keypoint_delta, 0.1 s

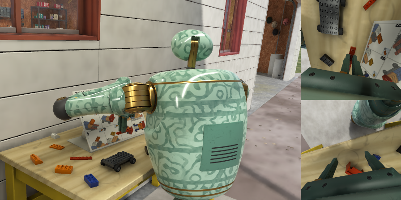R 226 482 1440, 0 100 0, -61 1 -80, 83. L -98 481 1279, -1 100 1, -75 -1 66, 9. Base. Camera 590, 2 25 97, 100 -8 0

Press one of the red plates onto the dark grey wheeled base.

R500500500 L500500500506500494493500506 B498491536
